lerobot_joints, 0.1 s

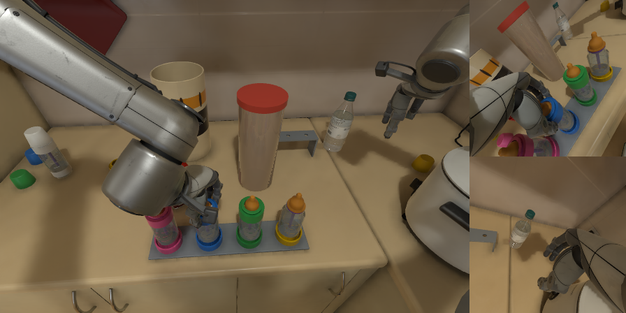R joints 121 106 -117 114 -108 75 -103, 505 -500 224, 1 0 -100, 71 -71 0, 46, tips 13 19 134, 26 82 135, 7 82 135, -11 44 71. L joints 126 36 -110 129 -122 46 -74, 429 -24 129, 0 1 -100, -85 53 0, 47, tips 13 -18 134, 26 -81 135, 6 -82 134, -11 -47 60. Torso joints 740. Base. Head -13 42. Camera 133 -21 546, 72 -17 -67, -22 -97 0
{"right_j1.pos": 120.8, "right_j2.pos": 105.9, "right_j3.pos": -116.7, "right_j4.pos": 113.9, "right_j5.pos": -108.2, "right_j6.pos": 74.8, "right_j7.pos": -103.5, "right_grip.pos": 45, "right_thumb_x.pos": 13.5, "right_thumb_y.pos": 19.3, "right_thumb_z.pos": 133.8, "right_index_x.pos": 25.8, "right_index_y.pos": 82.0, "right_index_z.pos": 135.2, "right_middle_x.pos": 6.6, "right_middle_y.pos": 81.6, "right_middle_z.pos": 135.3, "right_ring_x.pos": -10.8, "right_ring_y.pos": 43.8, "right_ring_z.pos": 71.4, "left_j1.pos": 125.5, "left_j2.pos": 35.7, "left_j3.pos": -110.4, "left_j4.pos": 129.2, "left_j5.pos": -121.8, "left_j6.pos": 45.7, "left_j7.pos": -74.3, "left_grip.pos": 46, "left_thumb_x.pos": 13.2, "left_thumb_y.pos": -17.8, "left_thumb_z.pos": 133.7, "left_index_x.pos": 26.0, "left_index_y.pos": -81.0, "left_index_z.pos": 135.1, "left_middle_x.pos": 6.2, "left_middle_y.pos": -81.6, "left_middle_z.pos": 134.1, "left_ring_x.pos": -10.7, "left_ring_y.pos": -46.7, "left_ring_z.pos": 60.3, "t1.pos": 740.5, "forward.pos": 0.0, "left.pos": 0.0, "turn_left.pos": 0.0, "pan.pos": -13.0, "tilt.pos": 42.0}

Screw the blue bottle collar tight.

{"right_j1.pos": 120.8, "right_j2.pos": 105.9, "right_j3.pos": -116.7, "right_j4.pos": 113.7, "right_j5.pos": -108.1, "right_j6.pos": 74.8, "right_j7.pos": -103.7, "right_grip.pos": 44, "right_thumb_x.pos": 13.7, "right_thumb_y.pos": 19.2, "right_thumb_z.pos": 133.8, "right_index_x.pos": 25.8, "right_index_y.pos": 82.0, "right_index_z.pos": 135.1, "right_middle_x.pos": 6.6, "right_middle_y.pos": 81.5, "right_middle_z.pos": 134.6, "right_ring_x.pos": -10.8, "right_ring_y.pos": 43.8, "right_ring_z.pos": 71.4, "left_j1.pos": 126.3, "left_j2.pos": 38.3, "left_j3.pos": -115.6, "left_j4.pos": 128.0, "left_j5.pos": -126.6, "left_j6.pos": 30.0, "left_j7.pos": -87.5, "left_grip.pos": 31, "left_thumb_x.pos": 16.3, "left_thumb_y.pos": -53.2, "left_thumb_z.pos": 124.5, "left_index_x.pos": 23.9, "left_index_y.pos": -64.0, "left_index_z.pos": 131.9, "left_middle_x.pos": 6.1, "left_middle_y.pos": -66.2, "left_middle_z.pos": 129.5, "left_ring_x.pos": -10.7, "left_ring_y.pos": -46.0, "left_ring_z.pos": 60.6, "t1.pos": 739.4, "forward.pos": 0.0, "left.pos": 0.0, "turn_left.pos": 0.0, "pan.pos": -12.9, "tilt.pos": 42.0}
